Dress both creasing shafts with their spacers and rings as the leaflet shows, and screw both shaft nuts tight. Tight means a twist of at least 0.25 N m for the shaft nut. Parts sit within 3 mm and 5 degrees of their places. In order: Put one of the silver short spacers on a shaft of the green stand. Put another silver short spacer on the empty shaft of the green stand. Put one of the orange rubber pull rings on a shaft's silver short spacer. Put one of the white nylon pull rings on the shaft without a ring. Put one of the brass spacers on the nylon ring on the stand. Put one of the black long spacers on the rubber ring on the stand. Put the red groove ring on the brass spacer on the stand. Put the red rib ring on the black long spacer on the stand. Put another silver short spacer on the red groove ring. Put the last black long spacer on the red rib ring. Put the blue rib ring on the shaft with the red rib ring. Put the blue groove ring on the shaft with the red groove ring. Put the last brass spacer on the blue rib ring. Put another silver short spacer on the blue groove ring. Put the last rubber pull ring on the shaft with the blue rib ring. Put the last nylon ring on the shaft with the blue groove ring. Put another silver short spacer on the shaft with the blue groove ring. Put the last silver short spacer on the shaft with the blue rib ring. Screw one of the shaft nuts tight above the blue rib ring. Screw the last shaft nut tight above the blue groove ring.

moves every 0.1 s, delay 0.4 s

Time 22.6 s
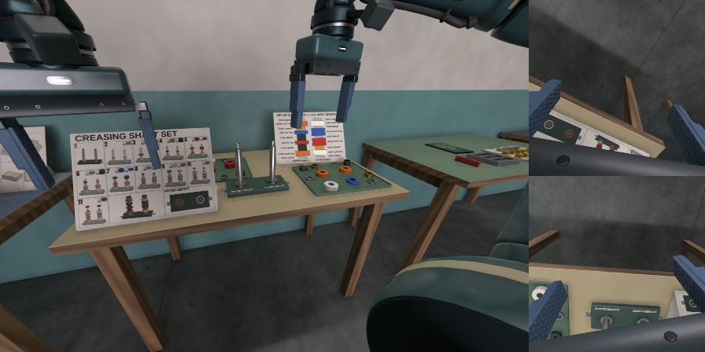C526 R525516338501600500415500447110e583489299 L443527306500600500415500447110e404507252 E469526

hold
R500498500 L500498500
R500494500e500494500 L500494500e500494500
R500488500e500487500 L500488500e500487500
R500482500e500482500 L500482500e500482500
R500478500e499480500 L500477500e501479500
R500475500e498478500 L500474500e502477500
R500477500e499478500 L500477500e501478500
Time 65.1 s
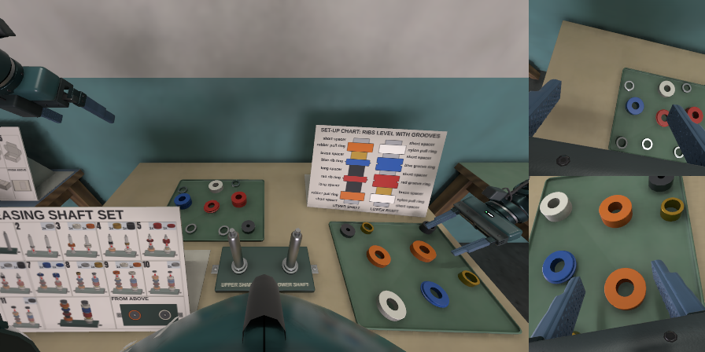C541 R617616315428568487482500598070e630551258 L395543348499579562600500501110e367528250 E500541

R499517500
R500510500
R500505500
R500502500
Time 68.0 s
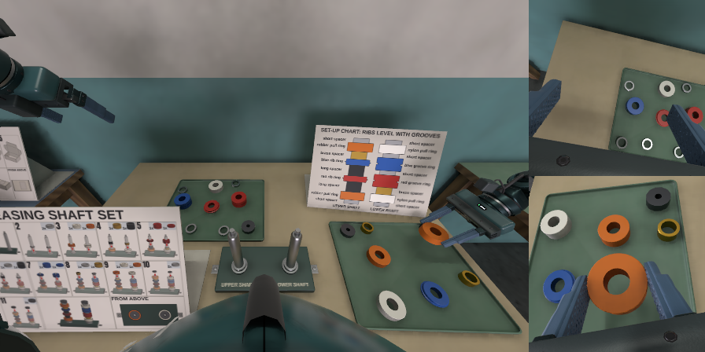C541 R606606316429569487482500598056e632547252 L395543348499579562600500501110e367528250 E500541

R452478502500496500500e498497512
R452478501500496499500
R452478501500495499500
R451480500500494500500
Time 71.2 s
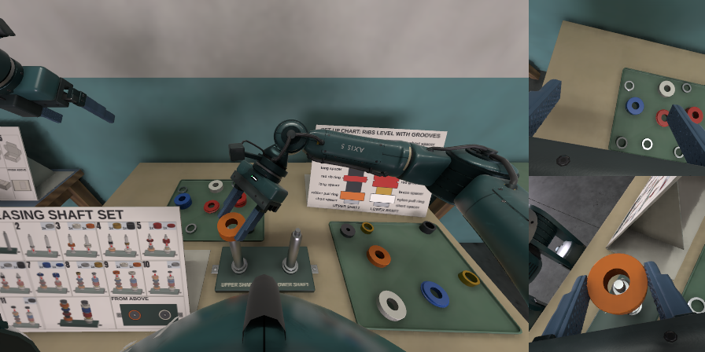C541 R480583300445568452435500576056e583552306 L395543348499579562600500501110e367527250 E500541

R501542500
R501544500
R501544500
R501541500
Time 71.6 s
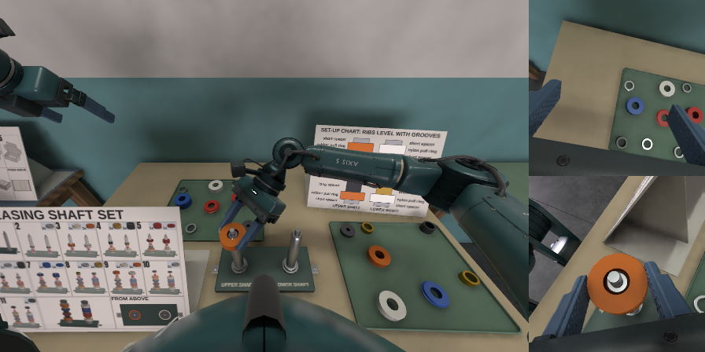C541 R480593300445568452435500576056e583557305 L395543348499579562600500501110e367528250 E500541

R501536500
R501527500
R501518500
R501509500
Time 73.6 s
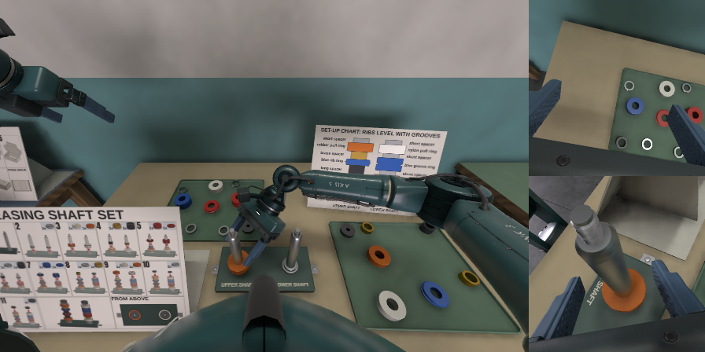C541 R481602301445569453435500576070e584558305 L395543348499579562600500501110e367528250 E500541

R538473492e537489484
R549484490499500502500
R552491489498499502500
R553497488498497502500
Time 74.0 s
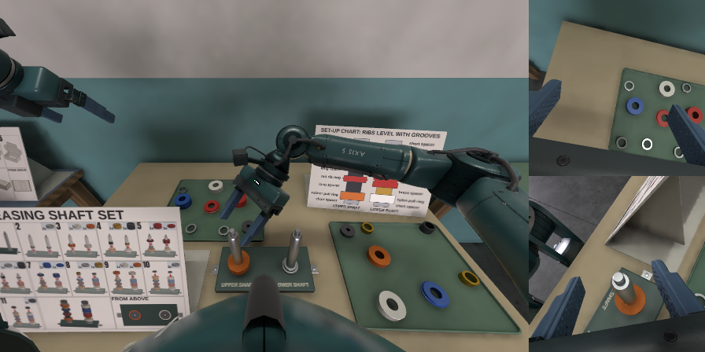C541 R483579300445569453435500576070e587548305 L396543348500579562600500501110e367528250 E500541

R554502488498496502500
R555507489498495501500
R554511489498494501500e531500464
R553516489499493500500
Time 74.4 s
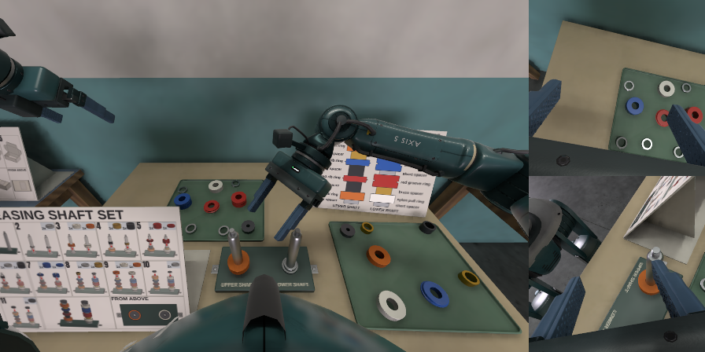C541 R504572296443566451435499576070e606548293 L395543348500579562600500501110e367528250 E500541

R552520490500493500500
R551524490500493500500
R550527490500492499500
R549529489501491498500
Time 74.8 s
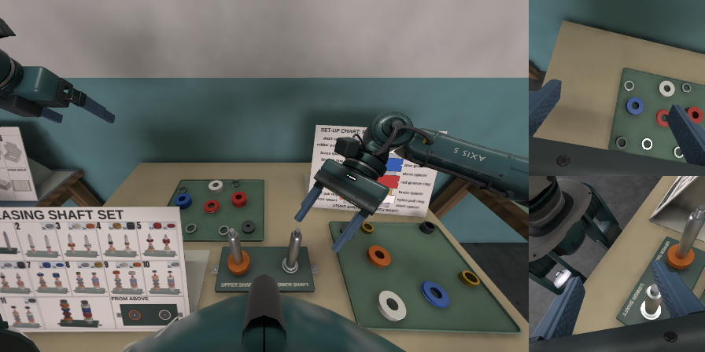C541 R527575292445564446429499571070e620548278 L395543348500579562600500501110e367527250 E500541

R547531489501492498500
R545535490501492498500
R543537490502492498500
R538538491502493498500
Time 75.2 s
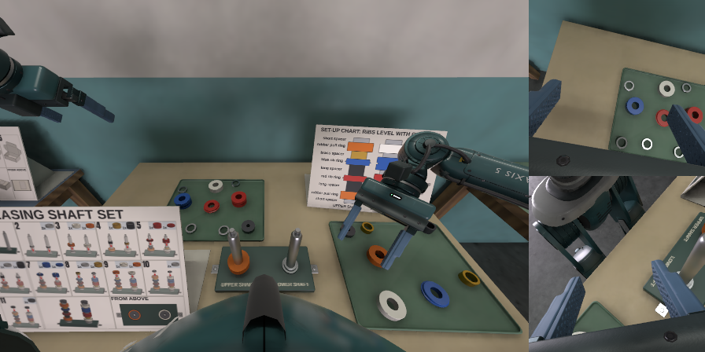C541 R549585288452565441422499563070e628549264 L395543348500579562600500501110e367527250 E500541

R533538492501494498500
R523534494501496499500
R513528497
R506517499500499499500
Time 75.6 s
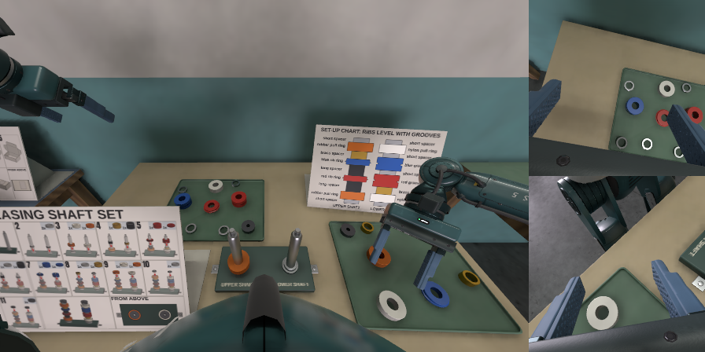C541 R568600284460567438416499554070e631549255 L395543348500579562600500501110e367527250 E500541

R502506500500499499500
hold
hold
hold
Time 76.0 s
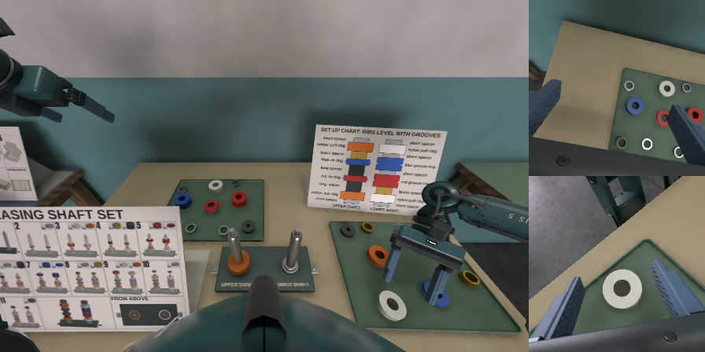C541 R576613282463568436413500550070e631551255 L395543348499579562600500501110e367527250 E500541

R497513496e499500503
R495526492
R495531493
R497530495
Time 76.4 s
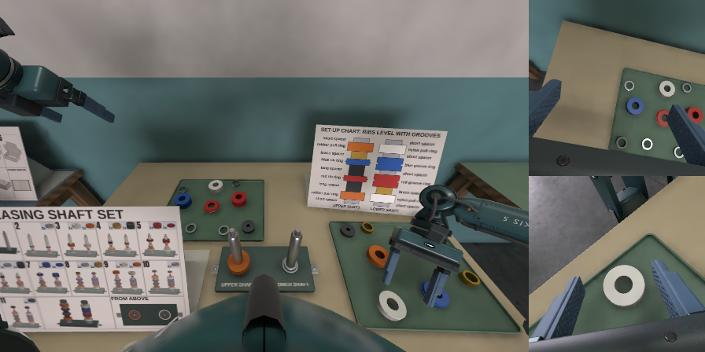C541 R577614282464568436413500549070e631551255 L395543348499579562600500501110e367527250 E500541

R499524498
R500517499501500500500
R500510499
R500505500
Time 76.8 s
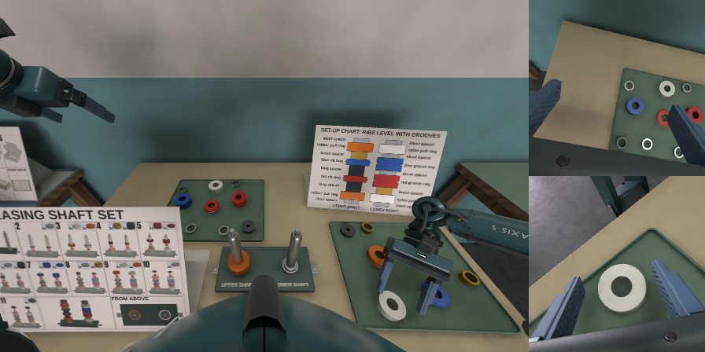C541 R575625279464568436413500549070e629554257 L395543348499579562600500501110e367528250 E500541

hold
hold
R500500500500500500476
hold
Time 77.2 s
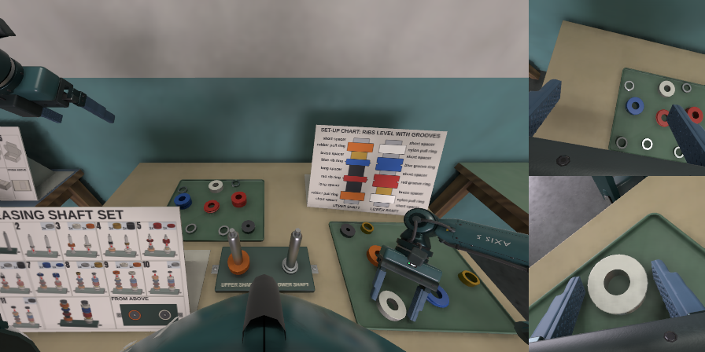C541 R574631279464568436413500549070e629556258 L395543348499579562600500501110e367528250 E500541

hold
hold
hold
hold
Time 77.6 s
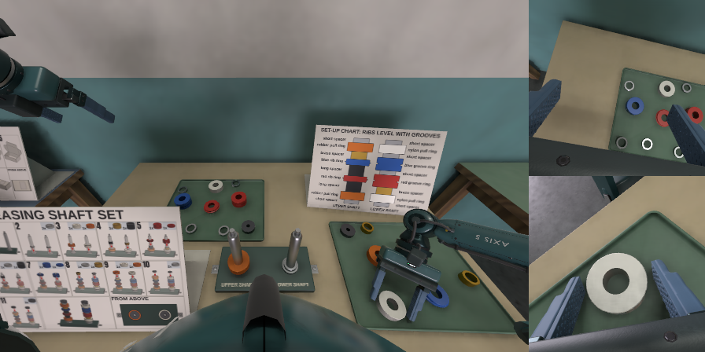C541 R575631279464568437413500549061e629556258 L395543348499579562600500501110e367527250 E500541

R500498500
R500491500
R500482501
R501474502
R502468504
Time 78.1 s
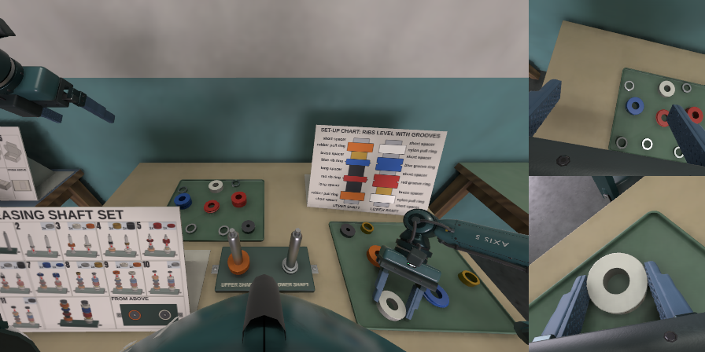C541 R574631279464568436413500549056e629556258 L395543348499579562600500501110e367527250 E500541

R503469504
R502475505
R501486503
R500495501
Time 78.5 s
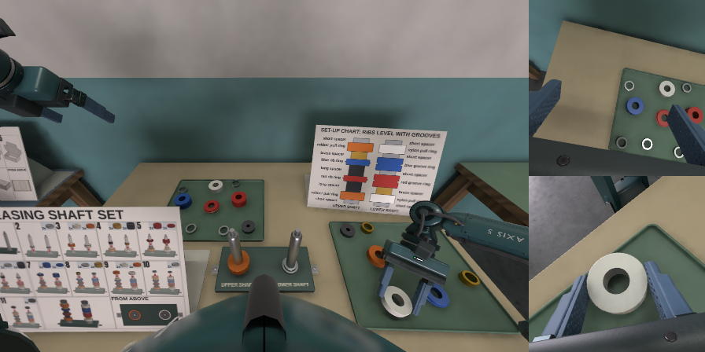C541 R575621280464569437413500549056e630552255 L395543348499579562600500501110e367527250 E500541

hold
R500500500
R499498501
R493488503500502500500
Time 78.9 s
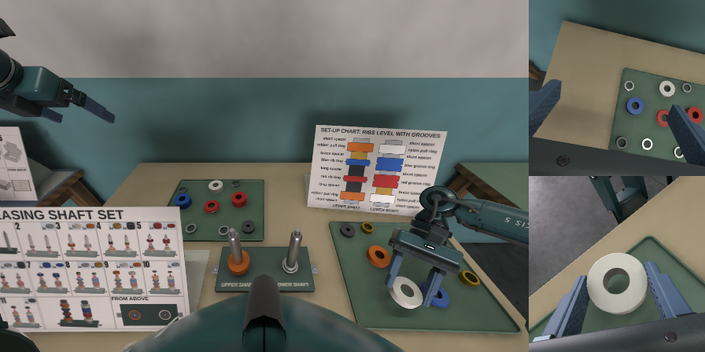C541 R576614281464569437413500549056e631550254 L395543348499579562600500501110e367527250 E500541

R484477505500503500500
R474470509501506500500
R467467512501508499500
R463467514502510499500
R462468514501510500500e496496515
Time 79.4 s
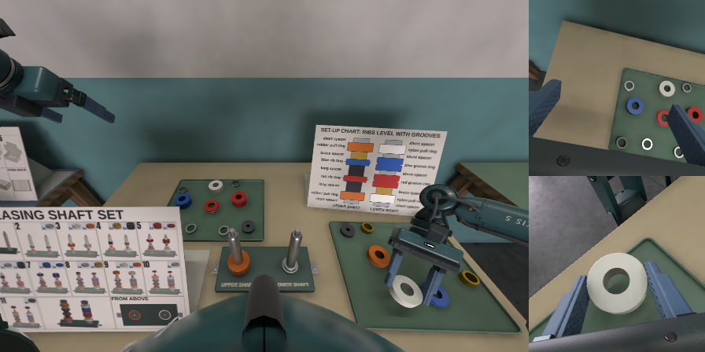C541 R574610282463569437414500551056e631550255 L395543348499579562600500501110e367527250 E500541

R461468515501510500500e494496519
R461469516500510500500e492498522
R460471515500509501500e489500525
R459473515499507501500e486500529
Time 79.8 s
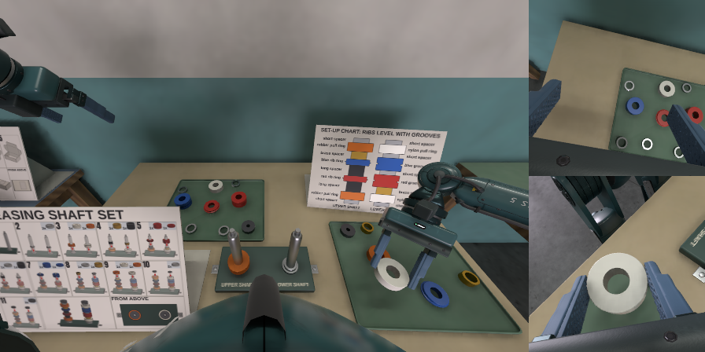C541 R559596287457571444421500561056e629549260 L395543348499579562600500501110e367528250 E500541

R457475515499506501500e481498534
R455478516499506502500e479498534
R456485515499504502500e477500533
R459493514499503502500
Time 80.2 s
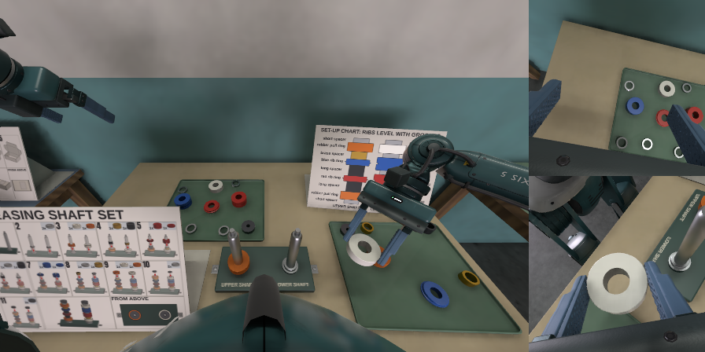C541 R542583293450571450429500571056e624548271 L395543348499579562600500501110e367527250 E500541

R469504510
R481513506500500501500
R491511503
hold
